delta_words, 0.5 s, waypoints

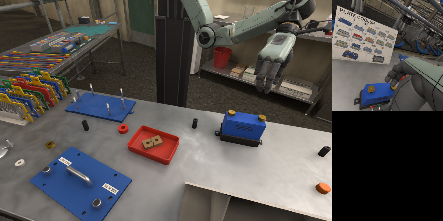R 375 286 528, 8 99 -10, -77 -1 -63, 70, tips 19 12 149, 31 101 150, 8 101 150, -14 48 80. Camera 518, 1 62 79, 100 -2 0

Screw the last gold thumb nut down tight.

R left 1 up 1 away 1 open 1t500500500m500500500r500500500
